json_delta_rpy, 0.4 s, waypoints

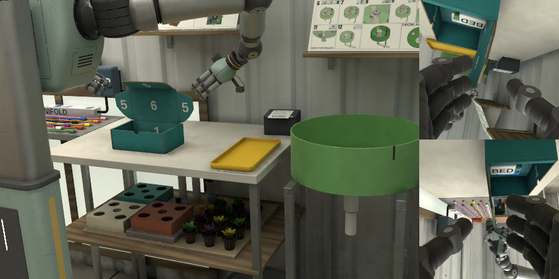R 573 -196 1024, 3 79 -62, -100 0 -5, 35, tips 0 -27 145, 23 26 147, 0 26 147, -23 25 146. L 561 207 1025, 13 -80 -58, 97 22 -9, 35, tips 0 27 145, 23 -25 146, 0 -26 147, -23 -26 146. Base. Camera -1055 -1047 1371, 86 44 -28, 44 -90 -6

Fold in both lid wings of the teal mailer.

{"right": {"position": {"x": 0.1, "y": 0.0, "z": -0.2}, "thumb": {"thumb_x": 0.0, "thumb_y": 0.1, "thumb_z": 0.1}, "index": {"index_x": 0.0, "index_y": -0.1, "index_z": 0.1}, "middle": {"middle_x": 0.0, "middle_y": -0.1, "middle_z": 0.1}, "ring": {"ring_x": 0.0, "ring_y": 0.2, "ring_z": -0.1}}, "left": {"position": {"x": 1.4, "y": 0.1, "z": -2.8}, "rotation": {"roll": 3.8, "pitch": -7.1, "yaw": -4.0}, "thumb": {"thumb_x": 0.0, "thumb_y": 0.1, "thumb_z": -0.1}, "index": {"index_x": 0.0, "index_y": 0.3, "index_z": 0.0}, "middle": {"middle_x": 0.0, "middle_y": -0.1, "middle_z": 0.0}, "ring": {"ring_x": 0.0, "ring_y": -0.1, "ring_z": -0.1}}, "base": {"forward": -0.1, "left": 0.0, "turn_left": 0.0}}
